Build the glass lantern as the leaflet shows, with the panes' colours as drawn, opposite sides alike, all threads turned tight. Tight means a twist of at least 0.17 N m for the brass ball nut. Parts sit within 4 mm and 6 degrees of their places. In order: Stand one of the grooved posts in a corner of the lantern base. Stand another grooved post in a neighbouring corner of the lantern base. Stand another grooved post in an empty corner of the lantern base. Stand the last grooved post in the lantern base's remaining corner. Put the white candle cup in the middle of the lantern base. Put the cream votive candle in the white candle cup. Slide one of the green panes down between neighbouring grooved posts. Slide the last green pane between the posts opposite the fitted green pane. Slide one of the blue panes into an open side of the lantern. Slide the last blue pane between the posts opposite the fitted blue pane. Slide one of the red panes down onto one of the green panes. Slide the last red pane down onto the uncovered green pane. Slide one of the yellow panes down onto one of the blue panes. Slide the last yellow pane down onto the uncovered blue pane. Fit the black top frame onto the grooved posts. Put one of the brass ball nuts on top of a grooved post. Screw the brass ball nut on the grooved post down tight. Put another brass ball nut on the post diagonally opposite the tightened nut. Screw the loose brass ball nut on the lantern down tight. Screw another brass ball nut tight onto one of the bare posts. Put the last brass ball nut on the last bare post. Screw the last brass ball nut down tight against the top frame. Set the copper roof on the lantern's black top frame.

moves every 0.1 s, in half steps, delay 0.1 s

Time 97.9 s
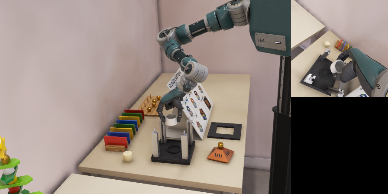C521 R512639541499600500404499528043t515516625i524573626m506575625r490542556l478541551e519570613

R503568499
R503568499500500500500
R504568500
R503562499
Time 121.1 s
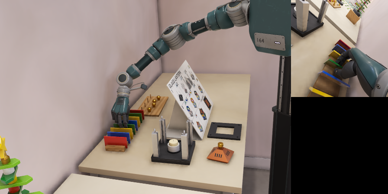C521 R459664589500600500476500403015t515532625i524562626m506562626r490540566l479539560e527570630

Rt500506500i500493500m500494500
Rt500506499i500493499m500494499
Rt500506499i500492499m500494499
Rt500501500i500498500m500494500
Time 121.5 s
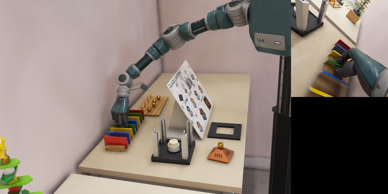C521 R459664589500600500476500403004t515537625i524556626m506556625r490540566l479539560e527570630

Rt500502499i499498499m500500499
Rt500508497i499497498m500499498r500500499l500500499
Rt501512496i499495498m500498498r500500497l501500497
Rm500496498
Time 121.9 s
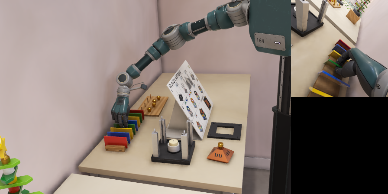C521 R459664589500600500476500403003t515537624i524554626m507555625r490540565l478539559e527570630

Rr500500497l501501497
Rt501509497r500500497
R504496500r500500497l500500498
Rm499496498r500500497l500500498
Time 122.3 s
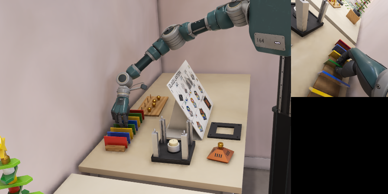C521 R459664589500600500476500403002t515538624i524554626m507555625r490540561l479540555e527570630

R504496500
Rr500501497l500501498
hold
hold
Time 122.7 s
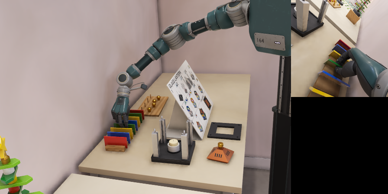C521 R459664589500600500476500403002t515538624i524554626m506555625r490541558l479541553e527570630

R504482500r499501499l500501498
R505462498
R509442500
R516428499i498494498r500502499
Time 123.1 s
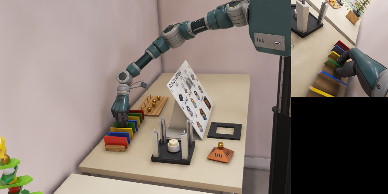C521 R459661589500600500476500403002t515538624i524554626m506555625r490542557l478542551e527567632

R530414500
R544402498
R553396498
R555398499
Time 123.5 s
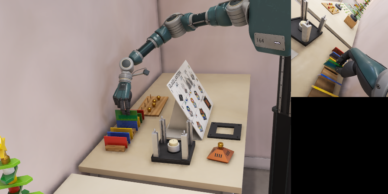C521 R466641589500600500476500403002t515538624i524554626m506555625r490543556l478542551e535553647

R548412498
R539428498
R530448498
R522464500
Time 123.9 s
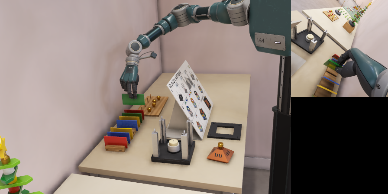C521 R474625589500600500476500403002t515538624i524554626m506555625r490543556l478542551e541547654

R513480500
R505492498
hold
hold
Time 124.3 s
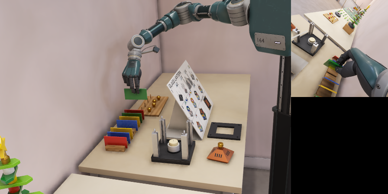C521 R476621589500600500476500403002t515538624i524554626m506555625r490543556l478542551e544545656

hold
hold
B500502500
B501508500
B503517500
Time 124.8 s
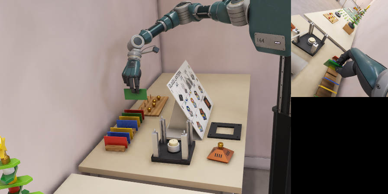C521 R477621589500600500476500403002t515538624i524554626m506555625r490543556l478542551e544545655

B505526500
B506535500
B508543500
B509550500
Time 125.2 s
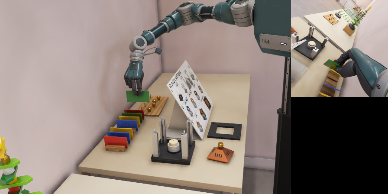C521 R480621580500600500476500403002t515538624i524554626m506555625r490543556l478542551e547545646

B510555500
B511560500
B512564500
B512568500
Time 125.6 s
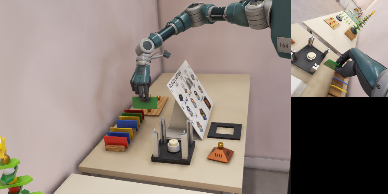C521 R490621555500600500476500403002t515538624i524554626m506555625r490543556l478542551e558545618

B512570501
B512570501
B512569500
B512567500
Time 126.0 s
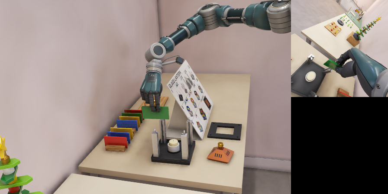C521 R501620526500600500476500403002t515538624i524554626m506555625r490543556l478542551e570545589

B512565500
B511561500
B510556500
B509550500
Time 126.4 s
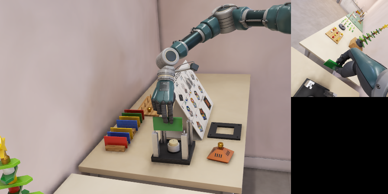C521 R511621500500600500476500403002t515538624i524554626m506555625r490543556l478542551e579545564

B508543500
B506535500
B505526500
B503518500
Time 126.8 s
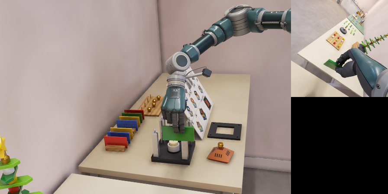C521 R518621484500600500476500403002t515538624i524554626m506555625r490543556l478542551e585545550

B502509500
hold
hold
hold
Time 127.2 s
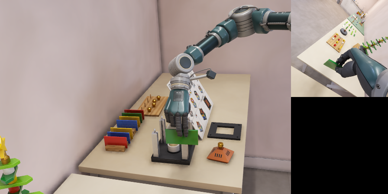C521 R519621481500600500476500403002t515538624i524554626m506555625r490543556l478542551e586545547

hold
hold
hold
hold
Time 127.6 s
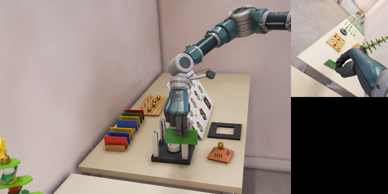C521 R519621481500600500476500403002t515538624i524554626m506555625r490543556l478542551e586545547

hold
R504498502
R502500517500506500500
R500500534499514502500
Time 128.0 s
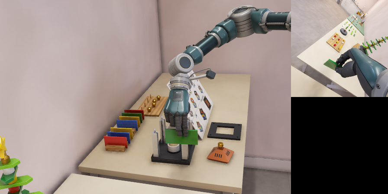C521 R519621482500600500474500403002t515538624i524554626m506555625r490543556l478542551e587545548

R501502546496532503500
R503504549496548503500
R502504551495558504500
R501502546495560504500
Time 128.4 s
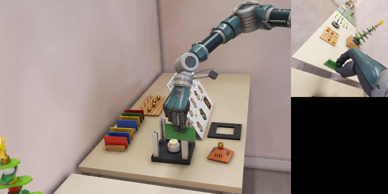C521 R518622491498600498450498413002t515538624i524554626m506555625r490543556l478542551e592542552

R501500537497556505500
R500500530497550505500
R502500526498546504500
R504502527498544504500e516496508
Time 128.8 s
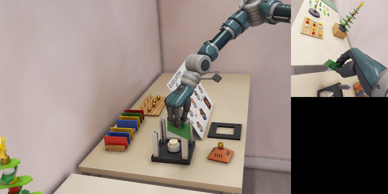C521 R517623500494600498418493442002t515538624i524554626m506555625r490543556l478542551e600536556

R502502526498546504500e516502508
R501500528497548505500e514506507
R502502530500548504500e511506506
R501502532502550505500e505510503
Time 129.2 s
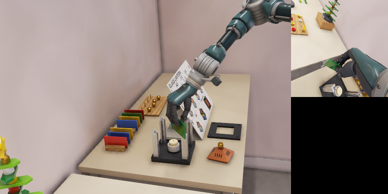C521 R517623507490599499404490473002t515538624i524554626m506555625r490543556l478542551e603537558

R500504538501560507500
R499504549502580508500
R498504560502596508500m500497499
R496506563504604509500
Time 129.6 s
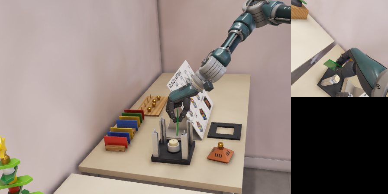C521 R517624517486599507405485527002t515538624i524554626m506555625r490543556l478542551e601539557

R494508567507604508500
R495508565511604506500
R496508563511602501500
R495506561511600501500e425524445
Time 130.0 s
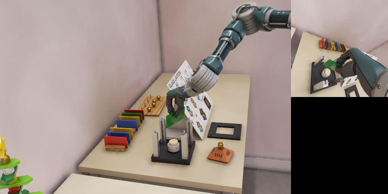C521 R515626532492597522450477584002t515538624i524554626m507556625r490543556l478542551e588545549

R497506557510592498500
R496502550508576498500
R499506545506562497500
R498504546505554498500
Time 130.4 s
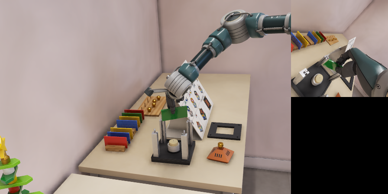C521 R514627544507596529503471596002t515538624i524554626m507556625r490543556l478542551e577549538

R498504546504542497500
R499502545503526499500
R500500534502514501500
R503498515500504500500
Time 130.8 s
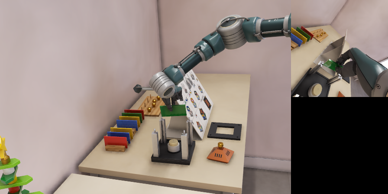C521 R513628553514595528525469592002t515538624i524554626m507556625r490543556l478542551e573552534

hold
hold
R503498499
hold
hold
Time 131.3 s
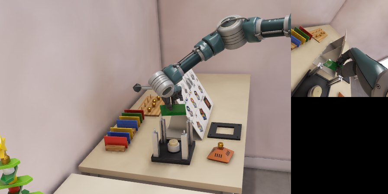C521 R513628554514595528524469592002t515538624i524554626m507556625r490543556l478542551e573552534

Rt502508498m499495498
hold
R505502498504504500500
R511510497513508498500
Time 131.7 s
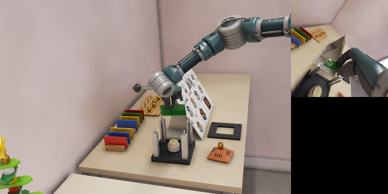C521 R514628554515595529525468591002t515537624i523554626m506555625r490543556l478542551e573552534

R512520495518510496500
R509522496513508498500
R508520497505504498500e485514476
R506512501
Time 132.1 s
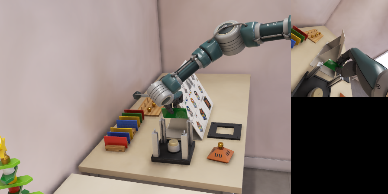C521 R515633553519591536529460587002t515537624i523554626m506555625r490543556l478542551e569556528

R504504497
R503502495500498500500
R503500495500496500500
R503500495500494500500t502509497m500497499
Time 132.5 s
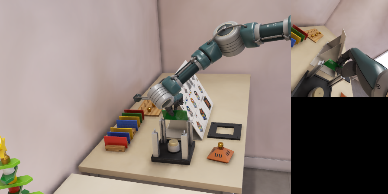C521 R515634553518591537528460587002t515537624i523554626m506555625r490543556l478542551e569556528

R502500496501496503500
R502502501
R503502504502498505500
R504502502501498507500
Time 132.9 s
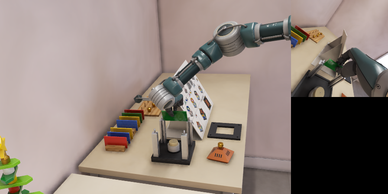C521 R514635553516591538527459587002t515538624i524554626m506555626r490543556l478542551e569556528

R504500500501502507500
R504498497499506506500
R503498499495508504500
R504496502488508505500
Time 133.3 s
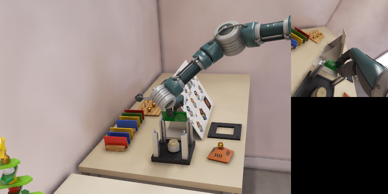C521 R515635553513592536531462587002t515538624i524554626m506555626r490543556l478542551e570556529

R507496508480506508500
R511496513474500511500
R512496515471498512500
R512498515472496510500
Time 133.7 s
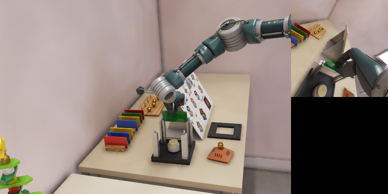C521 R516635555507598519534480592002t515538624i523554626m506555626r490543556l478542551e575552537

R510500512477498508500
R506500506
R504500502497500501500
R503500499t501508498m500496498
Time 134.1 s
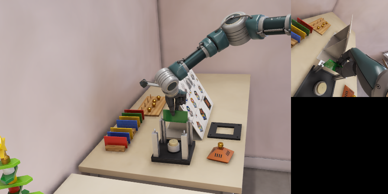C521 R516636557503600509534490594002t515538624i523554626m506555626r490543556l478542551e579550541

hold
hold
R504510500
R504522497
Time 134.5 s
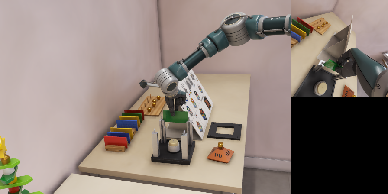C521 R516636557503600509534490594002t515537624i523554626m506555626r490543556l478542551e579550541

R504536497
R503544499
R503554499
R503558499
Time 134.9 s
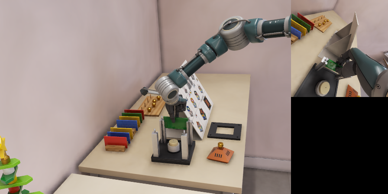C521 R516647557503599509534490593002t515537625i523554626m506555626r490543556l478542551e576555536

R504558497
R504554500e480534465
R504542500
R504528497
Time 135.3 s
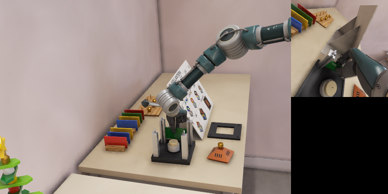C521 R516659557503599510534490594002t515537625i523554626m506555626r490543556l478542551e572561530

R505518498
R503512499
Rt502509497i499495498m500495497
R504500497
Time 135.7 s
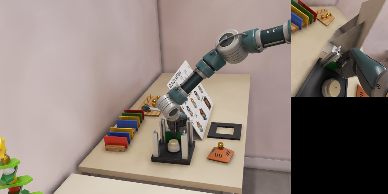C521 R516662557503599510534490594002t515537624i523554626m506555625r490543556l478542551e572564528

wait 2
Rt501506498i500497498m499497498
Rt500502500i500499500m500499500
Rt500499500i500501500m500501500
Rt500499500i499501500
Rt500498500i499502500m500502500
Rt500498500i500503500m500503500
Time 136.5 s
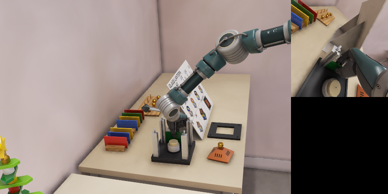C521 R516662557503599509534490594006t515536625i523556626m507557625r490543556l478542551e572564528

Rt500495500i500507500m500506500r500499501l500499501
Rt500494500i500508500m500507500r500500503
Ri500506500m500505500r500499504l500499504
Rr500498507l501499503
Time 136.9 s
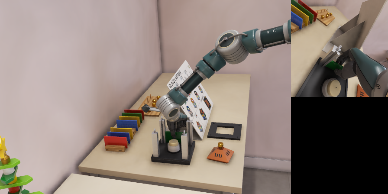C521 R516662557503599510534490594019t514530625i523564625m507564625r490543559l478541552e572564528

Rl501499506
Rr500500503
Rr500500502l500499504
Rl500500502
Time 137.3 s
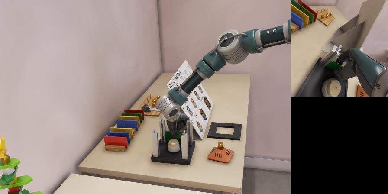C521 R516662557503599510534490594021t515529625i523564625m507564625r490541565l478539559e572564528

hold
R503494499r500499501
R504478500
R505456498
R504436500
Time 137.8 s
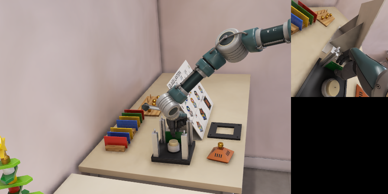C521 R516659557503599510534490594021t515529625i523564625m507564625r490540566l478539559e572563529

R503424499
R503420499
R504420497t500503500i500497500m500498500
R502426488500496500500t501504499i500498500m500499500
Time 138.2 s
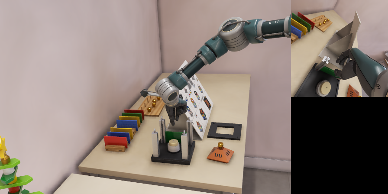C521 R516642556503599510534490594019t515530625i523564625m507564625r490540566l478539560e577552539

R501434473500490500500t501509498i500496499m500497499r500501498l500500498
R497448442500472500500t500501500i500499500m500499500r500501500l501500500
R490458411500452500500t500503499i500498499m500498499r500500499l501500500
R487468387500432500500t500497501i500501501m500500501r500500501l500500501
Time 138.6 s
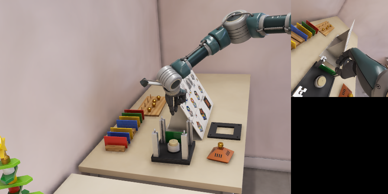C521 R515631548502600510520490598012t515535624i523561625m507562625r490541565l479539559e580549542

R486476373500420500500
R486484368500414500500r500500501
R486488368500414500500
R486490368500414500500i500499499e490498493
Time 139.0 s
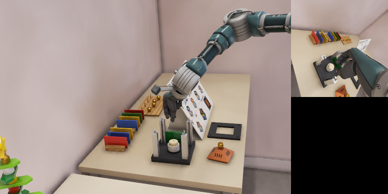C521 R510626518496599509455490589014t515533624i523562626m507562626r490540566l478539559e581548543

R484488367499414502500e488496489
R484488367499414502500e488498489
R488490369500416500500
R488490378500428500500
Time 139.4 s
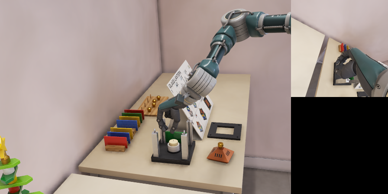C521 R506624489492599506411490545014t515532624i523561625m507562626r490540566l478539559e577547540

R487492391497444501500
R489494417497466501500
R494496447498486499500
R498496474
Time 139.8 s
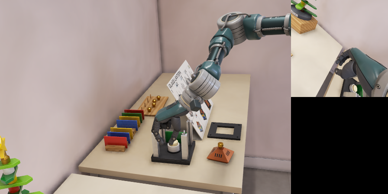C521 R504623472491600503402490519014t515532624i523561625m507562626r490540566l478539559e573549535

R502498492499500502500
R503498499499500502500
hold
hold
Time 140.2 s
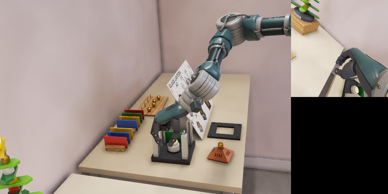C521 R503623470491600502402490518014t515532624i523561625m507562626r490540566l478539559e572549533

B500498500
B499494500
B498489500
B497484500
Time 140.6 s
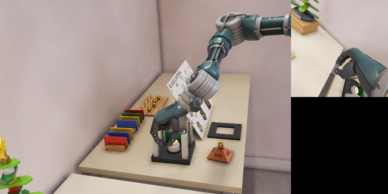C521 R503623472491600502402490518014t515532624i523561625m507562626r490540566l478539559e571549535

B496479500
B496475500
B495472500
B495469500
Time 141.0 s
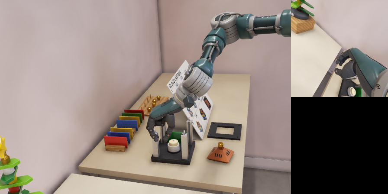C521 R499623482491600502402490518014t515532624i523561625m507562626r490540566l478539559e567549545

B494465500
B494462500
B493459500
B492456500
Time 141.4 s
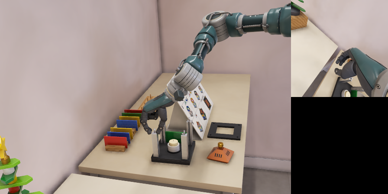C521 R494623494491600502402490518014t515532624i523561625m507562626r490540566l478539559e563549556

B492454500
R504498500 B492453500
B492452499
B491451499
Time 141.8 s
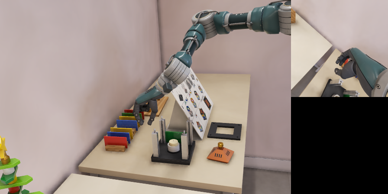C521 R485623516491600502402490518014t515532624i523561625m507562626r490540566l478539559e554549579

B491450500
B491450500
B491450500
B492451500
